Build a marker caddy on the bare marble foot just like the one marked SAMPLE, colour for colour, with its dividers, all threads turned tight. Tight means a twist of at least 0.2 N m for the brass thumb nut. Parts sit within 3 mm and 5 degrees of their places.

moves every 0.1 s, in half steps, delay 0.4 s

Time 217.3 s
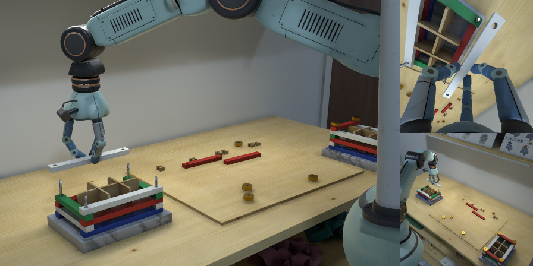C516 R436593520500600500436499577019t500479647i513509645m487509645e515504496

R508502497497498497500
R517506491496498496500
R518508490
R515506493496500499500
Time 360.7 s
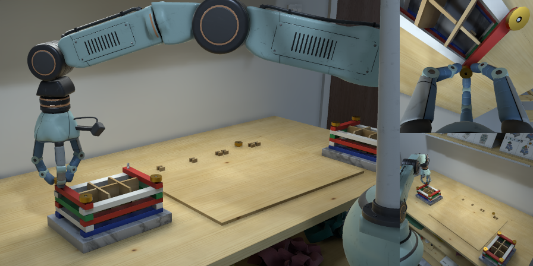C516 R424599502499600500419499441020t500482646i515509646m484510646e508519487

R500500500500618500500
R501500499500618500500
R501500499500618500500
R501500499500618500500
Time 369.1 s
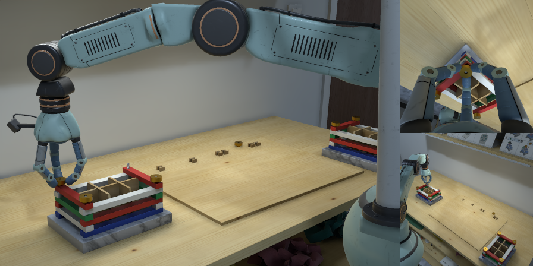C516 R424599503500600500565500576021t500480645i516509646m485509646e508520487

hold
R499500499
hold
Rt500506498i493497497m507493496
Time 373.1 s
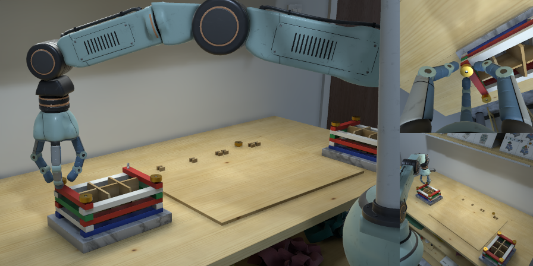C516 R424599502500600500594501466033t500475647i522512646m479512646e508519486

R501502501500528500500t500502500i501500500
R500500500499564499500i499500500m500499500
R500500500499600499500t500505498i495497498m504497498
R501502499500616500500t500509496i490494495m508494495
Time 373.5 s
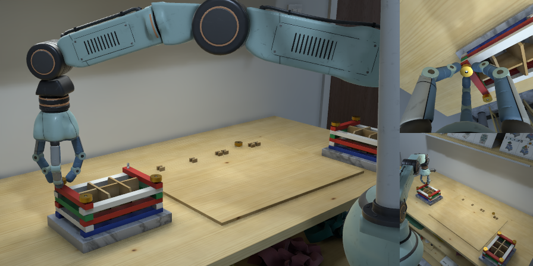C516 R424599502500600500593501462025t500480647i518510647m482510646e508519486

R501500499501616501500t500511495i488493494m511493494
R501500499500616500500
R500500500500618500500m510494495
R500500500501618499500
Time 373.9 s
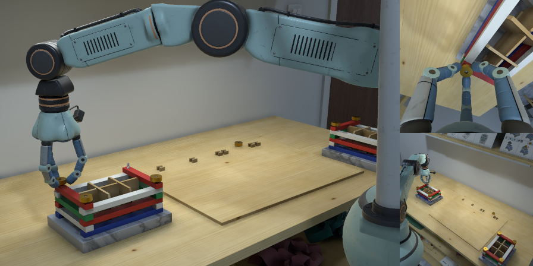C516 R424599502500600500548500412022t500481647i517509646m484509646e508519487

R501498499500616500500
R501500499500616500500
R501500499500618500500
R501500499500618500500
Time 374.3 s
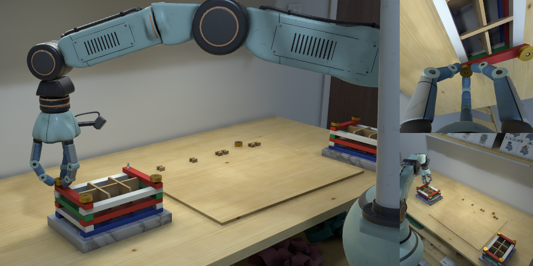C516 R424599502500600500462500408020t500482647i516509646m484509646e508520487

R501500499500618500500
R500500500500620500500
R500500500500618500500
R501500499500618500500
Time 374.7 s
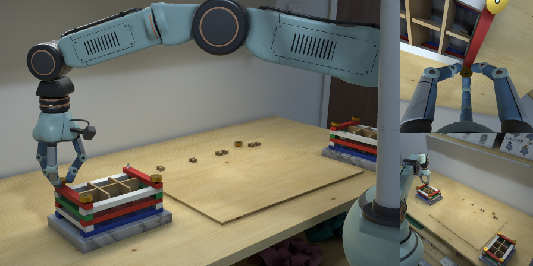C516 R424599502500600500404500471020t500482646i515509646m484509646e508519487

R501500499500620500500
R500500500500620500500
R500500500500620500500
R501500499500618500500
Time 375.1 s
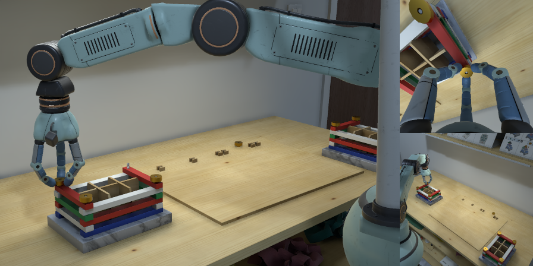C516 R424599502500600500417500556020t500482646i516510646m484509646e508519487

R501500499500616500500
R500500500501618499500
R500500500501618499500
R500500500501620501500
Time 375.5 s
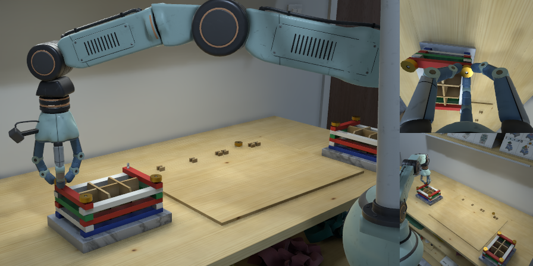C516 R424599502500600500493500600020t500482646i516510646m485510646e508519487

R500500500501616501500
R501500499500618500500
R500500500500608500500
R500500500500568500500
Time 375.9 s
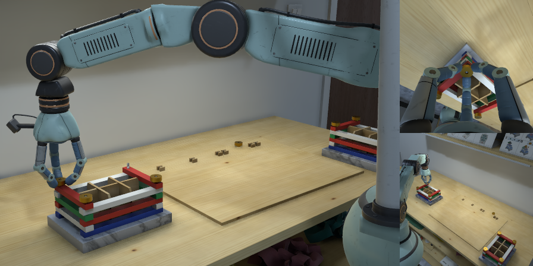C516 R424599502500600500565500576020t500482646i516509646m485510646e508520487

Rm509492495
R501500499500504500500
hold
hold
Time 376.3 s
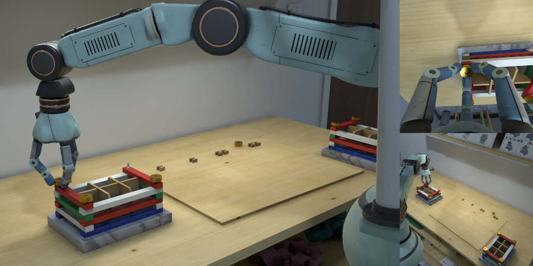C516 R424599502500600500600500504020t500482646i516509646m485509646e508519487

R500498500500488500500t500507497i492495497m507495497
R500498500500470500500t500502499i497498499m502498499
R500498500500436500500t500499500i501500500m499501500
R500498500500402500500t500497500i503501500m498502500
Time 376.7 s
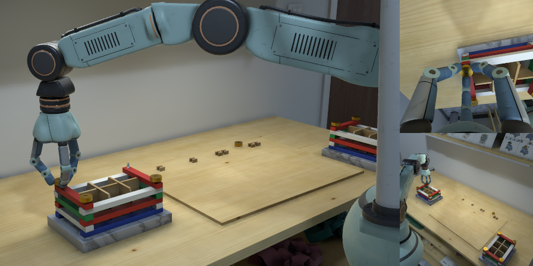C516 R424599502500600500600500499020t500482646i516509646m485509646e508519487

R500498500499386499500t500495500i505502500m496503500
R500500500500384497500t500496500m497502500
R500502500500380500500t500497500i502501500
R500500500499382501500m499501500
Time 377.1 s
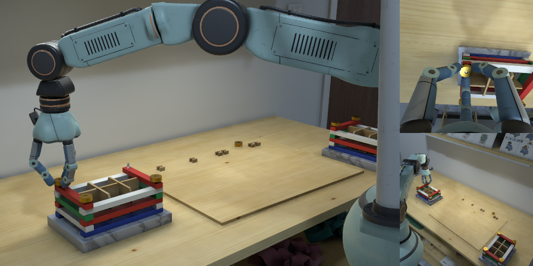C516 R424599502500600500589500545024t500480647i517510646m483509646e508519487

R501498501499382499500t500499500i501501500m499501500
R500500500499382499500m499501500
R499502499497382500500
R500500500499382501500m499501501
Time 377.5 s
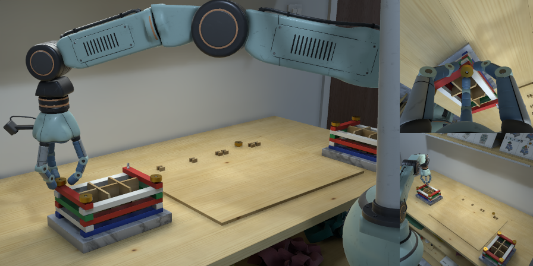C516 R424599502500600500532500595031t500476647i521512646m480511646e508520486

R501500501500382500500
R500500500499380499500
R500500500499382499500
R500500500499380499500
